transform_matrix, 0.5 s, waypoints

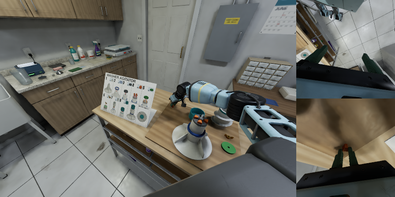R 640 -402 36, 34 4 -94, -13 99 -1, 18. L 227 286 424, 0 0 -100, 0 100 0, 110. Base. Head -17 37. Camera 114 -26 563, 76 -24 -60, -30 -96 0
right matrix: -0.931 -0.125 0.343 0.640 -0.119 0.992 0.038 -0.402 -0.345 -0.005 -0.939 0.036; gripper: 0.018
left matrix: -1.000 0.000 -0.002 0.227 0.000 1.000 -0.003 0.286 0.002 -0.003 -1.000 0.424; gripper: 0.110
base: 0.000 0.000 0.000
head: -0.301 0.649

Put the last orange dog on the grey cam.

right matrix: -0.937 -0.082 0.340 0.609 -0.079 0.997 0.024 -0.399 -0.341 -0.004 -0.940 0.116; gripper: 0.008
